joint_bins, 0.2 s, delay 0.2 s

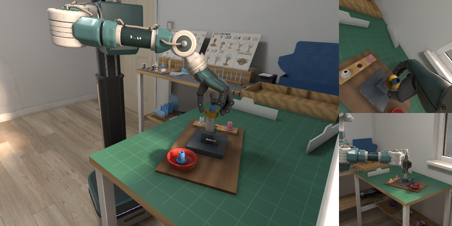R joints 85 17 -93 75 80 -48 11, 631 104 942, -1 1 -100, 65 76 0, 49, tips 15 15 124, 24 79 125, 6 79 125, -10 41 65, -22 40 59. Torso joints 698. Camera 1063 -342 1179, -77 51 -39, 54 84 4

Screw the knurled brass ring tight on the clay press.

121 112 148 88 160 91 33 128 128 129 128 128 127 128 128 127 128 128 128 128 129 127 129 128
